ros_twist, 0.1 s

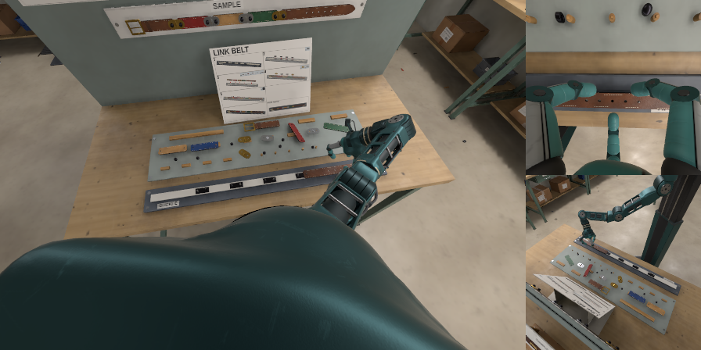R 578 -139 49, 3 6 -100, -3 -100 -6, 56, tips 0 -36 141, 32 18 142, -32 18 142. Base. Head 19 62. Camera 80 21 713, 44 15 -88, 33 -95 0

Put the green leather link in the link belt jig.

twist: {linear: {x: 0.000, y: 0.000, z: 0.000}, angular: {x: 0.00, y: 0.00, z: 0.00}}
gripper: {position: 0.056}
thumb: {thumb_x: 0.000, thumb_y: 0.000, thumb_z: 0.000}
index: {index_x: 0.000, index_y: 0.000, index_z: 0.000}
middle: {middle_x: 0.000, middle_y: 0.000, middle_z: 0.000}
cmd_vel: {linear: {x: 0.232, y: 0.000}, angular: {z: 0.01}}
head: {pan: 0.00, tilt: 0.00}
